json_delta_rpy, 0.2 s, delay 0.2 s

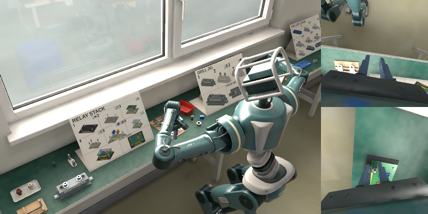R 415 -648 46, 1 1 -100, 91 42 1, 21. L 302 321 131, 0 0 -100, 6 100 0, 28. Base. Camera -583 1051 1229, 64 -47 -61, -60 -80 0

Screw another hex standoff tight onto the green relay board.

{"right": {"rotation": {"roll": 0.0, "pitch": 0.0, "yaw": 0.3}, "grip": 0.00}}
